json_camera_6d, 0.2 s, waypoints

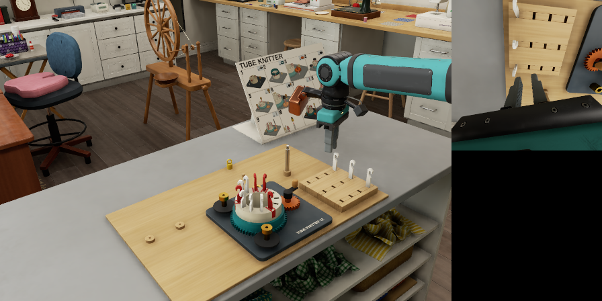R 299 -12 1187, 4 89 45, -60 39 -70, 19. Camera 674, -5 -88 -46
{"arm": {"position": [0.299, -0.012, 1.187], "rotation": [0.801, 0.241, -0.548, -0.597, 0.385, -0.704], "gripper": 0.019}}

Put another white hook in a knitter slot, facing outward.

{"arm": {"position": [0.322, -0.012, 1.203], "rotation": [0.604, 0.340, -0.721, -0.795, 0.317, -0.517], "gripper": 0.019}}
